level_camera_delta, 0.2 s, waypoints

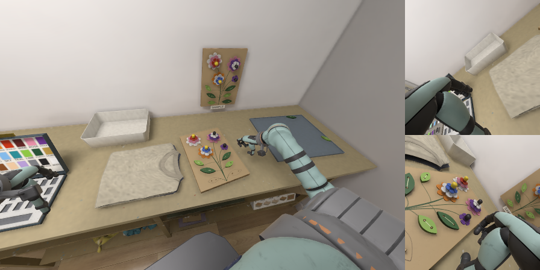R 231 514 424, 0 100 0, -60 0 80, 24, tips 13 14 90, 13 64 91, 6 37 62. L -367 354 142, 0 100 0, 50 0 -87, 81, tips 13 10 103, 18 -89 104, 3 -90 105. Base. Head -30 40. Camera 607, 3 70 71, 100 -5 0

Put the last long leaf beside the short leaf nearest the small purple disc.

R499500500500500500501t500500500i500500500m500500500 L499500500500500500500 B486455513
